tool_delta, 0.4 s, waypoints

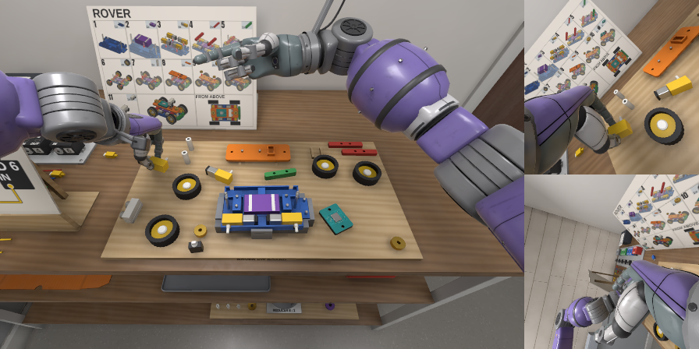R -63 162 364, -67 -20 -71, -73 35 58, 52, tips 15 1 124, 15 92 125, 7 44 75, -10 41 66. L -234 378 358, -14 99 0, -18 -2 -98, 4, tips 15 -32 124, 17 -60 125, 7 -44 67, -10 -41 59. Base. Head 0 50. Camera 1255, 0 77 64, 100 0 0

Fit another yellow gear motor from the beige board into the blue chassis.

R500500500500500500499t500500500i500499500m500500500r500500499 L511503472500485533496t505473489i503527487m500500496r500498497 B500500500
